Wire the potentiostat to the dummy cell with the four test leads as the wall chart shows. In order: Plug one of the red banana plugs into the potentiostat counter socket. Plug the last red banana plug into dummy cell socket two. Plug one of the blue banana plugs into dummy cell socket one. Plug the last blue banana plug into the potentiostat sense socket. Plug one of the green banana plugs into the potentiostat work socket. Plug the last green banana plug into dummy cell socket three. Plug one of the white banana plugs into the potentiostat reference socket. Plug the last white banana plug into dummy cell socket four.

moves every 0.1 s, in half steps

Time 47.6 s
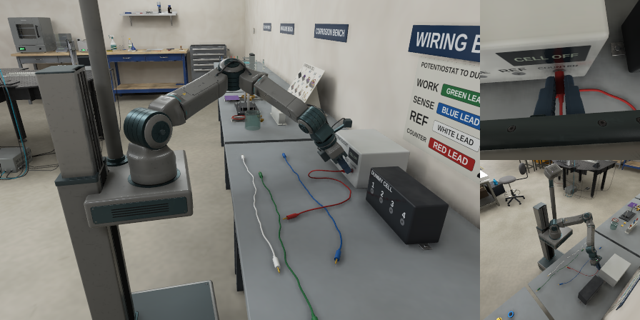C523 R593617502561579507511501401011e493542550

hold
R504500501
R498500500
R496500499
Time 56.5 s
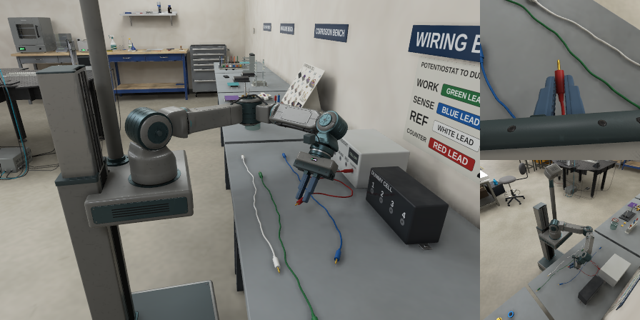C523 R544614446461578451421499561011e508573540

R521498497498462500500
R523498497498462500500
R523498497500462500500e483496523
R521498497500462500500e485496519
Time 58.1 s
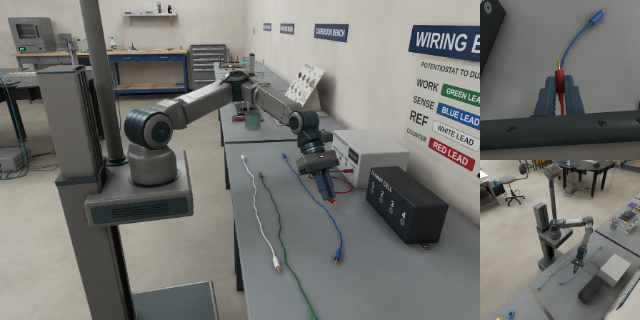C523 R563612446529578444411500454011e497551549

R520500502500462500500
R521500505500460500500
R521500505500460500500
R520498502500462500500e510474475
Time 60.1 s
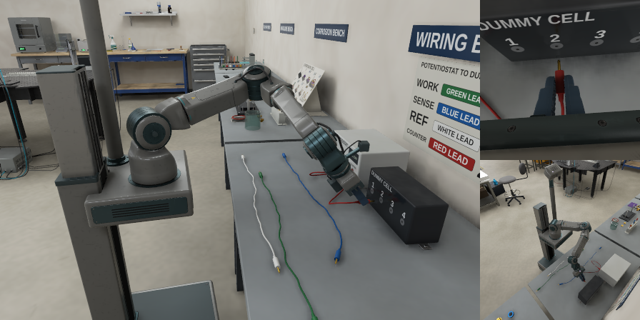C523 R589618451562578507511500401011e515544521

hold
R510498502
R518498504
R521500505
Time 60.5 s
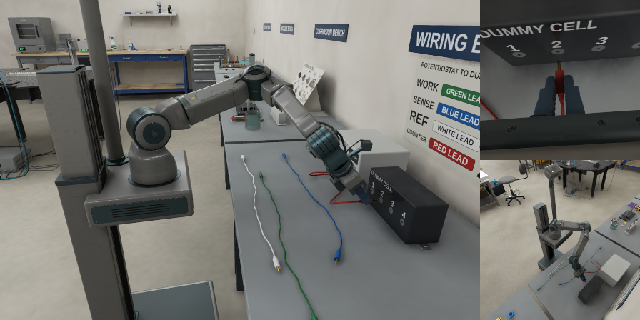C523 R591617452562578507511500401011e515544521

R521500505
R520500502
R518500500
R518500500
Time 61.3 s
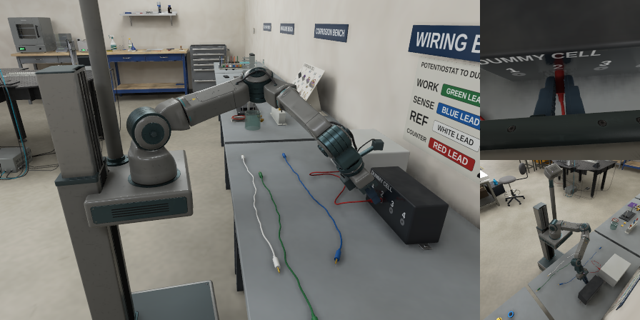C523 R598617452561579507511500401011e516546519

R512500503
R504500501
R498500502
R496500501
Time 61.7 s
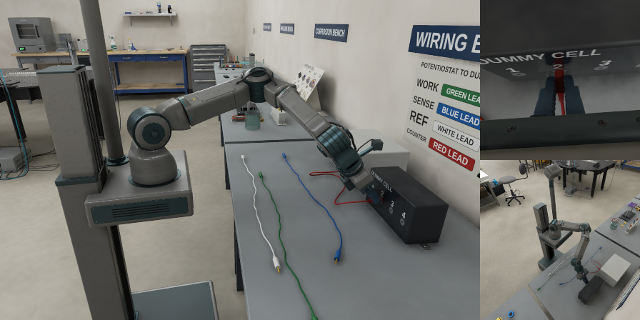C523 R598617452562578507511500401011e516546519

hold
hold
R498500502500500500519
hold
hold
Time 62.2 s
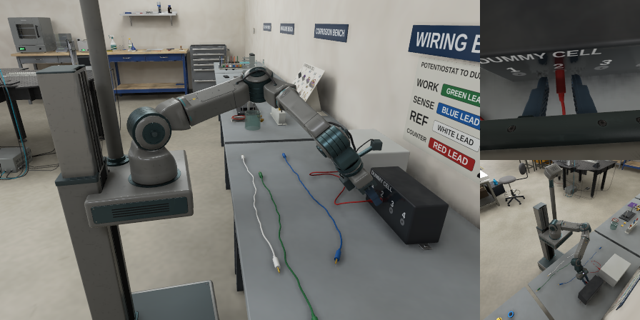C523 R598617453562578506510500401030e516546519

hold
R492490498500502500500
R479474495500506500500e489484514
R465462490500512500500e484478519
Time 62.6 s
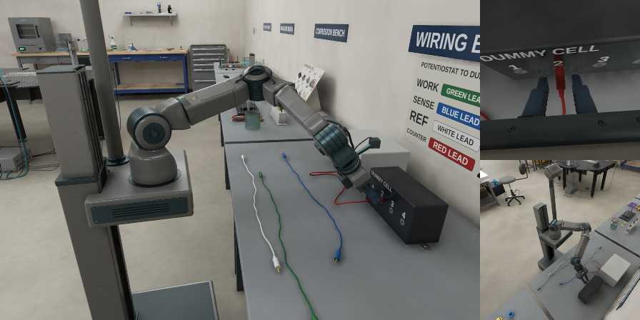C523 R596615452562578505509500400030e515544521

R459460481500518500500e481474520
R464470476500526500500e481476520
R475482476500532498500e485490523
R484492480500536500500e486500528
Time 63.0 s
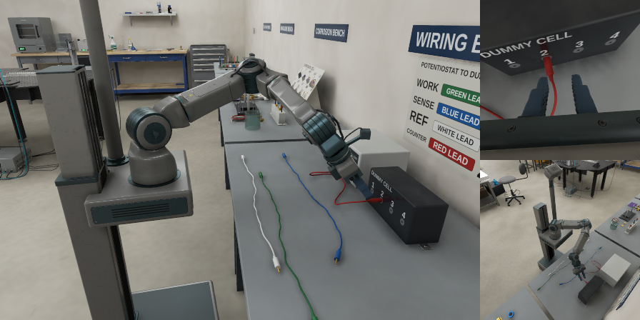C523 R588608448563578494491500400030e511540525

R486496480500538500500e488506526
R484498478500538500500
R485498476500538500500
R487498475500538500500
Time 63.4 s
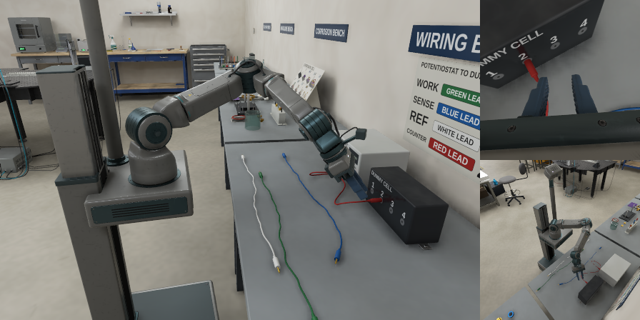C523 R585608443559578477463500407030e508540530

R485500474500538500500
R485502476498536500500
R485502476498536500500
R483502476500538500500e499522514
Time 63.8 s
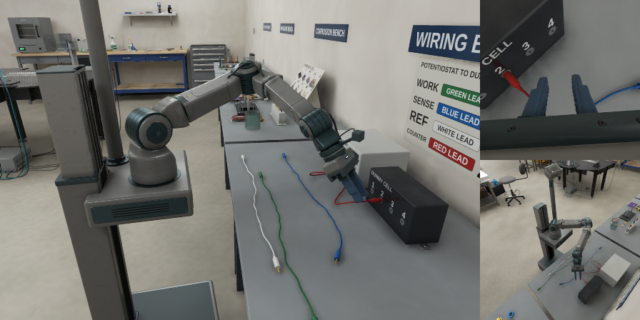C523 R582608438551577462439500421030e507542533

R483502476500538500500e501528513
R483502476500538500500e504532509
R483500476500538500500
R482502478500538500500
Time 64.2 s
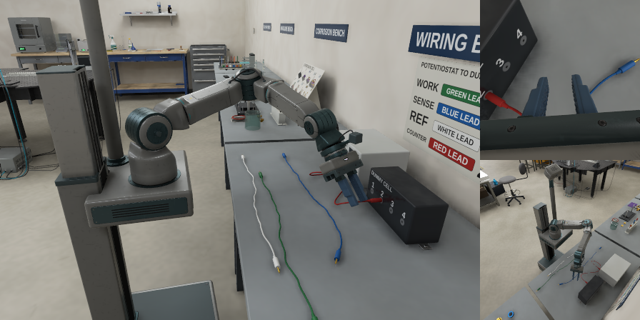C523 R578608432538577449420500441030e508549535

R482502478498538500500
R482504480498538500500
R482502480500538500500
R482504480500538500500
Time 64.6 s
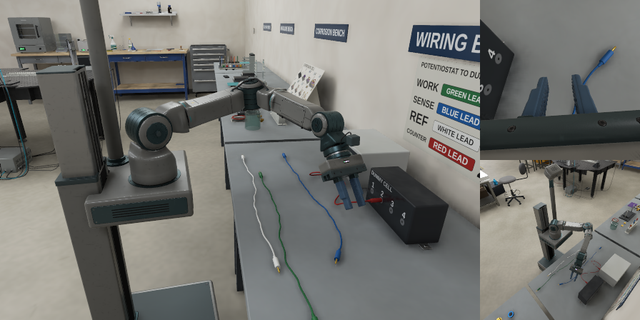C523 R575609428523577440406500465030e511558535

R482504480500538500500
R483504482500536500500
R483504482500536500500
R483506482498538500500
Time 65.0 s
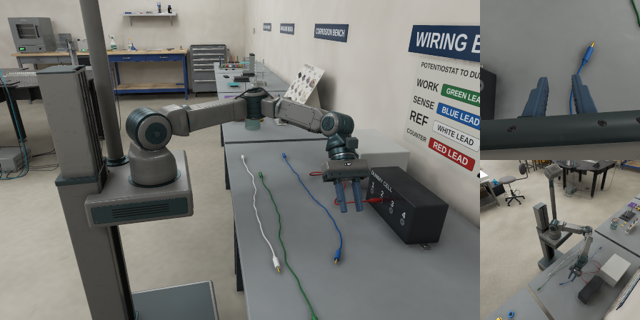C523 R571609424508577436401500488030e514566531

R485506484498538500500
R482510482500538500500
R474516472500536500500
R471522465500536502500
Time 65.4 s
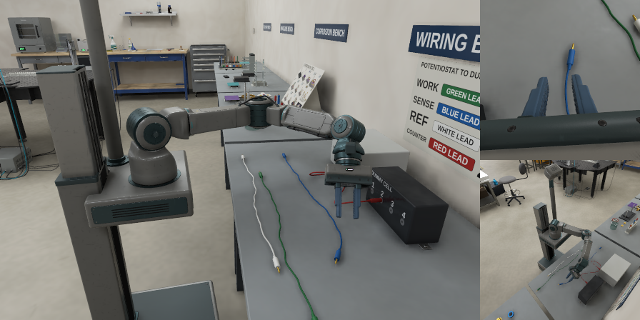C523 R567612419487576436402500520030e518572524

R474524468500534500500
R480524477500528500500
R485518484500520500500
R492510492500512500500
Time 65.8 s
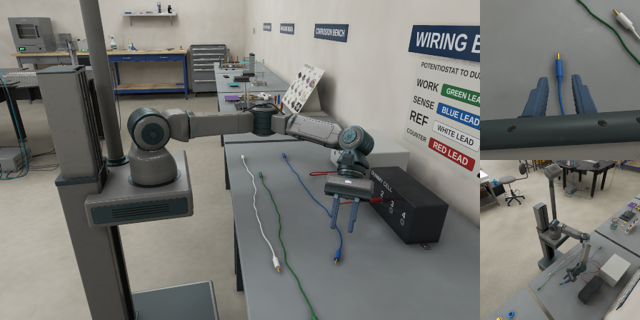C523 R562617414474576440408500540030e521576516

hold
hold
R500500500
hold
R498508491
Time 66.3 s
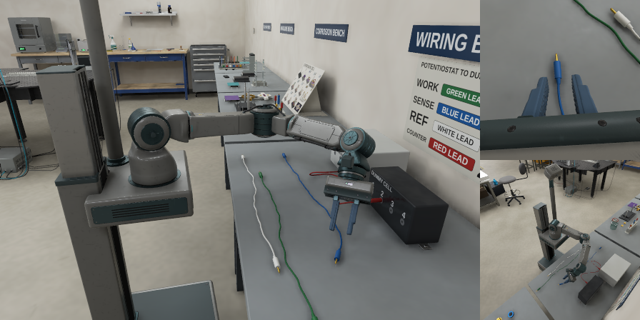C523 R562617414473576441409500542030e521576515

R494522480
R490534469
R491538467500498500500
R492534474
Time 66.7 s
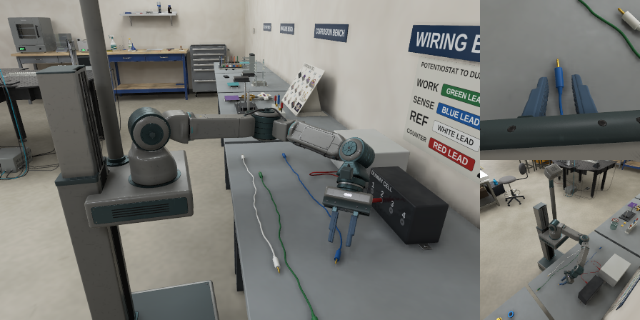C523 R560623408473576441409500541030e522579512

R496526483
R498518491
R499514496
R498512498
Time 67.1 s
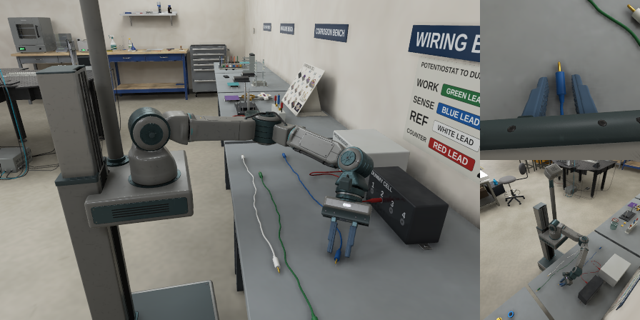C523 R559628406473576441409500541030e522581511

hold
hold
R498504500500500500470
hold
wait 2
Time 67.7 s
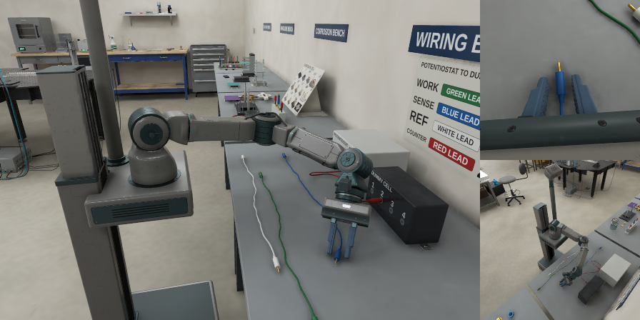C523 R559628405474576440409500541029e522581511

hold
hold
R502502498
R502488498e500502498
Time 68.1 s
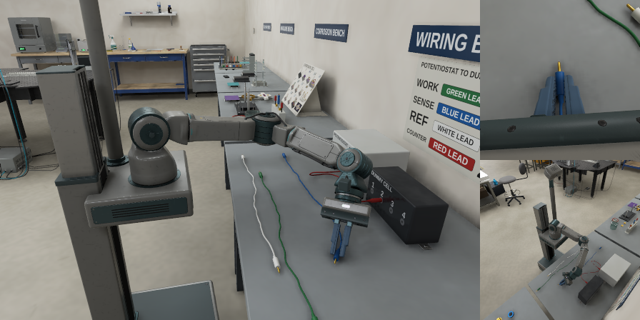C523 R559628406473576441409500541010e522581511

R502470498
R498452500
R498442500
R500452500
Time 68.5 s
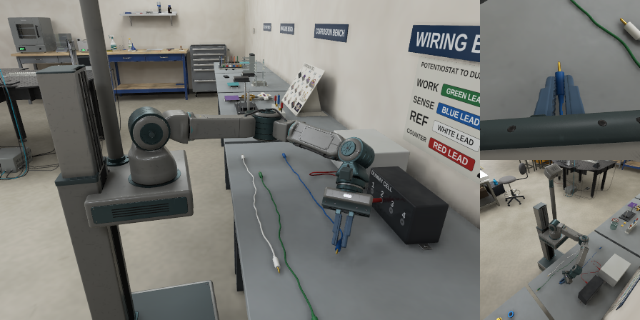C523 R559619405474576441409501541010e522577511

R500468500
R500482498
hold
R500500500
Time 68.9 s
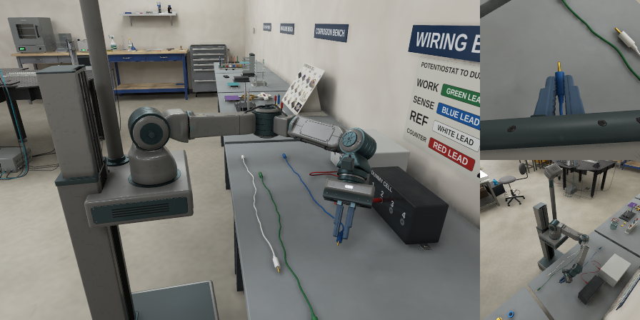C523 R559615405474576441409500541010e523575511

hold
R500500502500498500500
R503500507500494500500
R505500513500486500500
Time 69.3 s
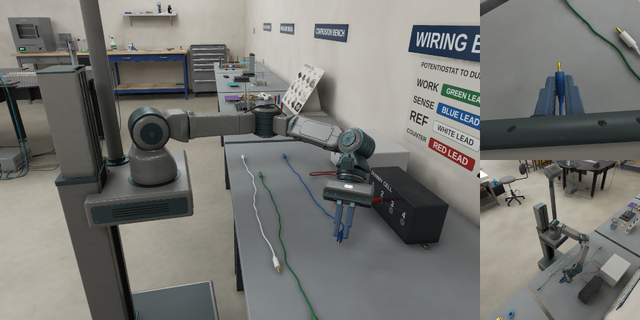C523 R560615406475576440408500538010e522575512

R509498523500476500500
R512496531500468500500
R514496538500464500500
R516496538500462500500
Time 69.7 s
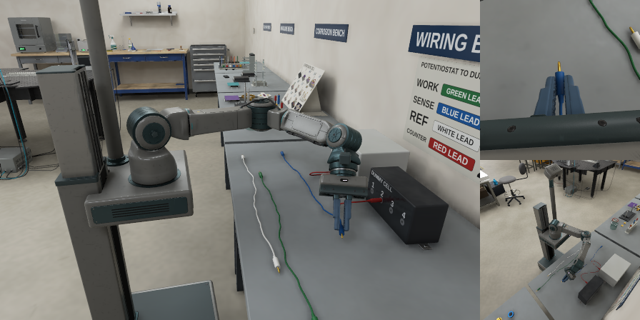C523 R562614413490576436401500515010e519572522

R516496538500462500500
R516496540500462500500
R516498540500462500500
R516496540500462500500e475466538
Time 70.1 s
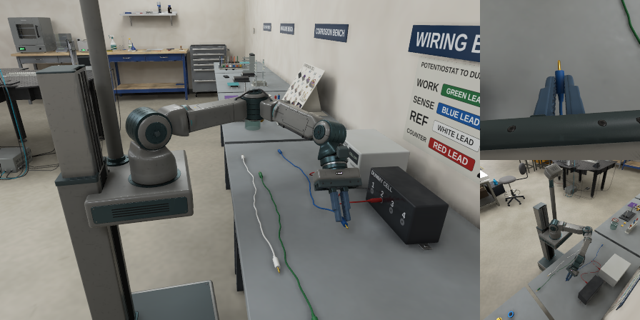C523 R566614421509576436401500486011e513566532

R514498540502462500500e476468534
R513496542500460500500e475460531
R515496542500460500500
R515496542500462500500
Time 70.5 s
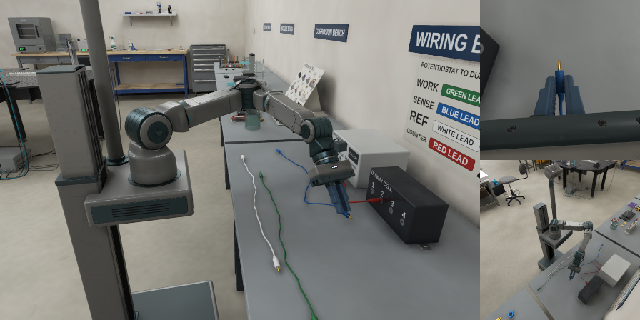C523 R569613431527576441409500458011e508557539

R515498542500462500500
R513498542500462500500
R515496542500460500500e482460506
R515496542502460500500e484470507
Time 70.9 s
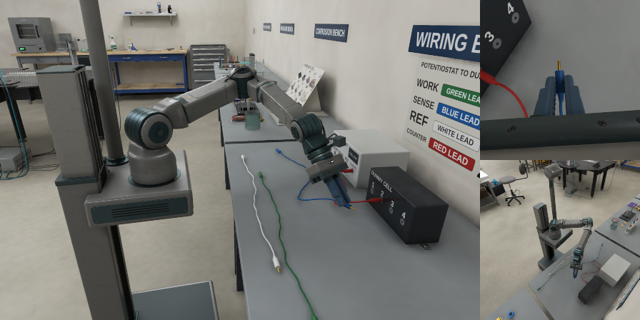C523 R571612438541576449422500437011e503547541

R513496544502462500500
R512496546500462500500
R513498544500460500500
R515498542500460500500e494498507
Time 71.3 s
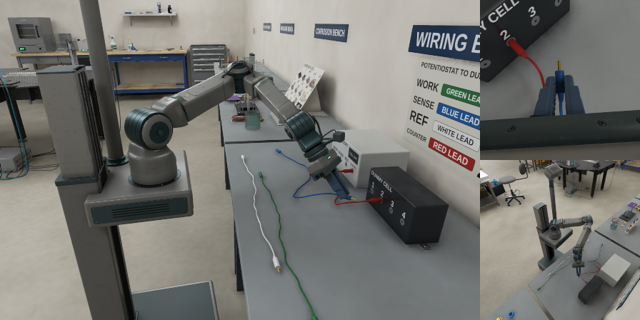C523 R574612448553576463443500418011e500543543

R516500540500460500500
R516502538500460500500
R517502534500462500500
R519504533500462500500
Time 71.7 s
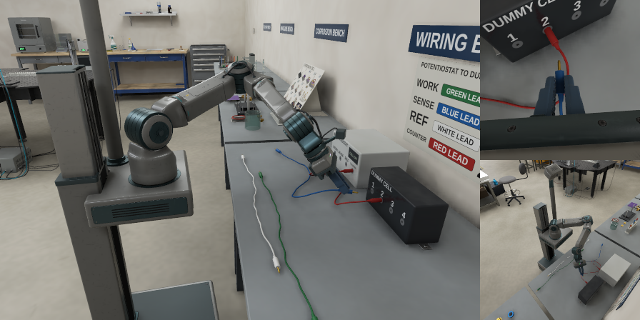C523 R578612456561576480469500405011e501543542

R525508534500462500500e516508483
R533512534502462500500e520514482
R541516529502462498500
R542520524500466498500
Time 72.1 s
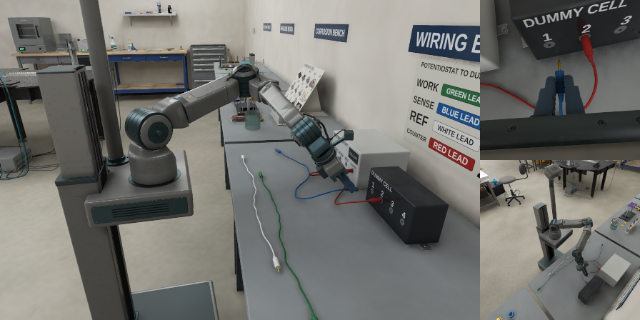C523 R586615464565576500500500400011e505545538

R535520516500474500500
R525514510500482500500
R512506503
hold
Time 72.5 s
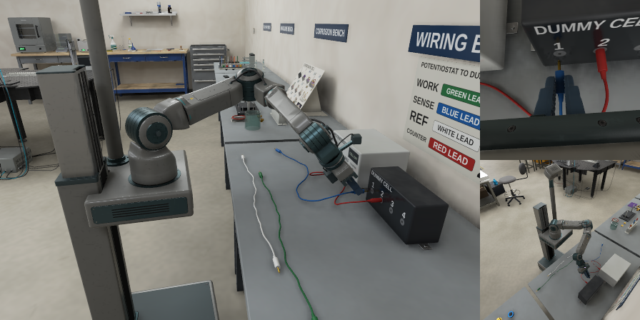C523 R590617466564576507511500401011e509548534

R500500500500500500500
hold
R502500498
R509498498
R515498497
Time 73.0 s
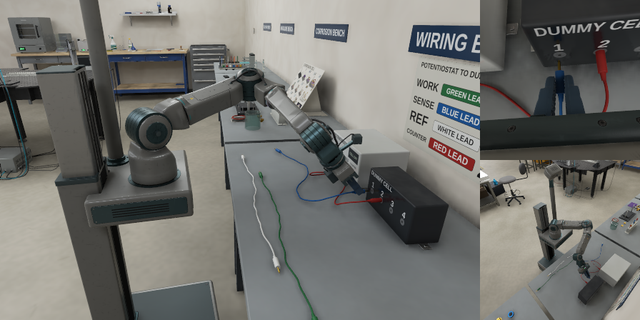C523 R591617466564576508511500401011e509548533

R518498500
R516500502
R510500502
hold
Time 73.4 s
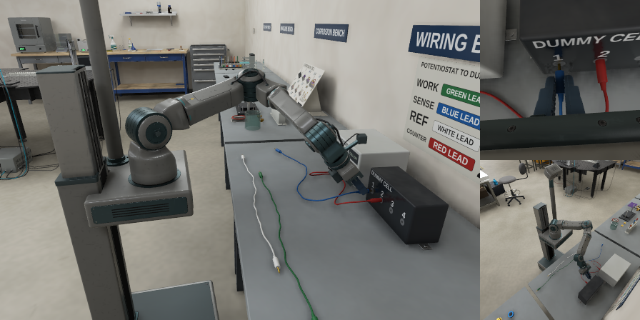C523 R594617466564576507511500401011e510548532

hold
hold
R512500501
R520500502
R524500503
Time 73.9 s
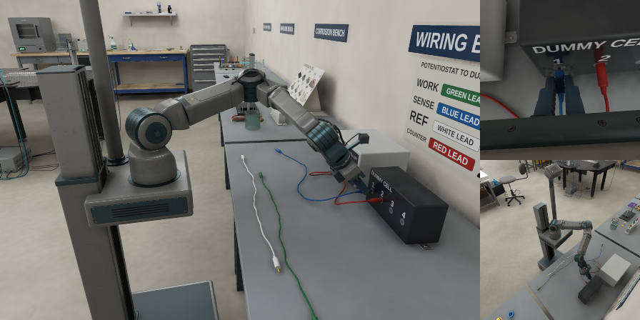C523 R595617466564577508511500401011e510548531

R524500503
R522500503
R516500501
R506500499e499508506
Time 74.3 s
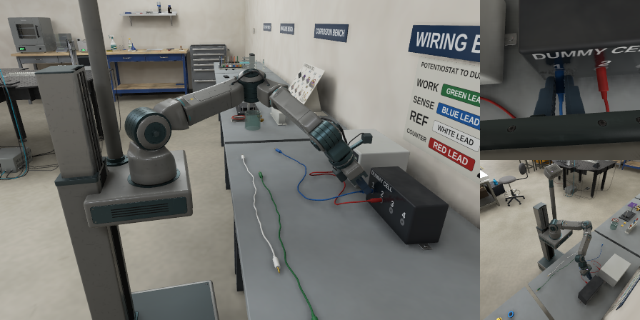C523 R597617466563577508511501401011e511548530

R498500500
R496500499
hold
R498500500500498500500
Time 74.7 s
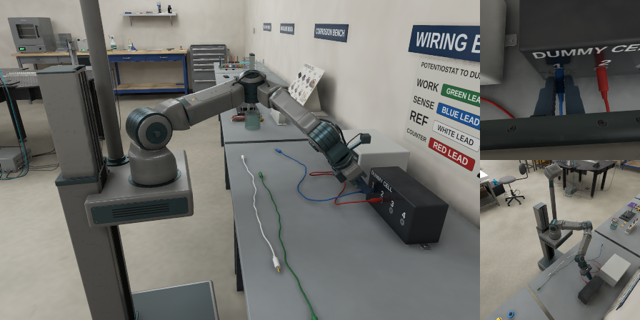C523 R597617466564576507511500401011e511549531

hold
hold
R498500502500500500519
hold
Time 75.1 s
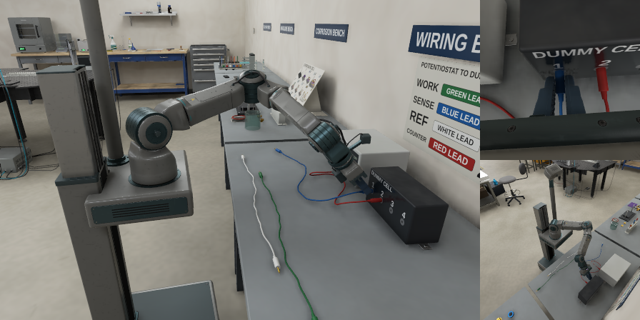C523 R596617466564576508512500401025e511549531

hold
hold
R500498500
R490486500500498500500
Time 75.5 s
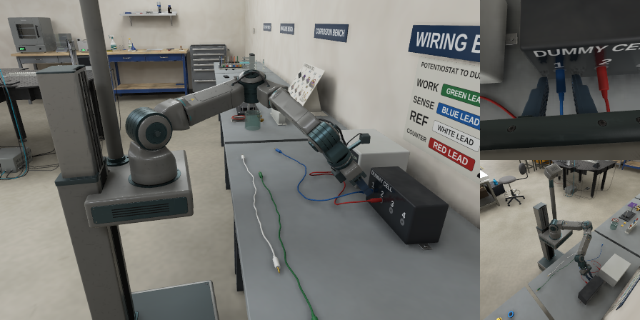C523 R596617466564576508512500401030e511549531

R474468498500492500500
R459456509500484500500
R452456530500476500500
R458470552500468500500e478472518
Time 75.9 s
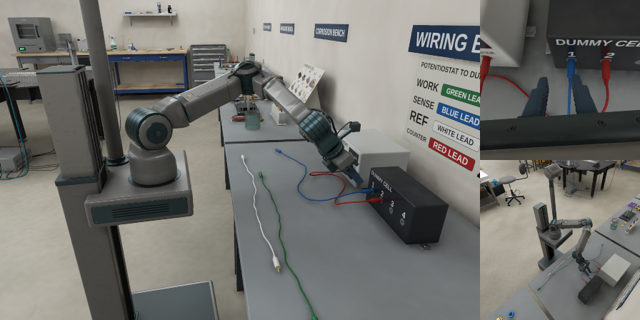C523 R587608470563576516525500403030e507542533

R465486566500462502500e482484518
R471496574500460502500e484490519
R471500577500460500500e484492517
R470502579502460500500e482490518
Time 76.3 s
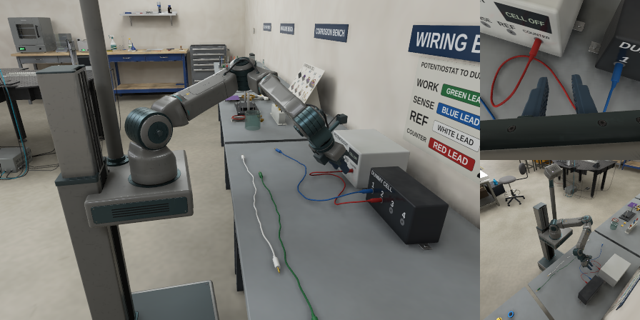C523 R581607486555576533552500415030e503539537

R471502577502460500500e481492520
R471502577500460500500e481496522
R469502577500460500500e481496520
R469502577500460500500e482496518
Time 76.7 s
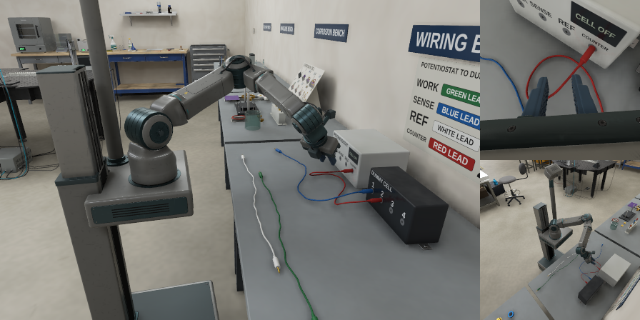C523 R574608503543576548575500434030e499538542

R469502577502462500500e482496518
R469500577502462502500e482498518
R469500577500460502500e481500520
R469500575500460500500e481502520
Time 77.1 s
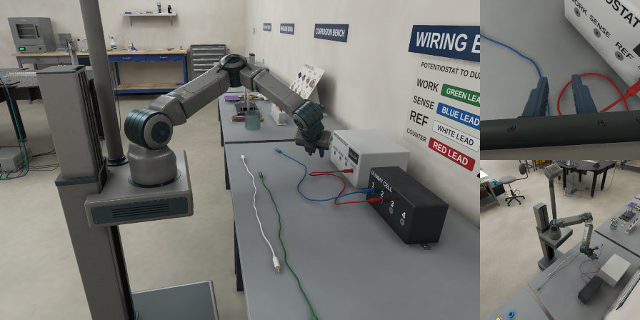C523 R567608519527576559591500458030e495538546

R469502575500460500500e482500518
R468502573500460500500e482502518
R467500575502460500500e482504518
R468502573502460500500e481488510
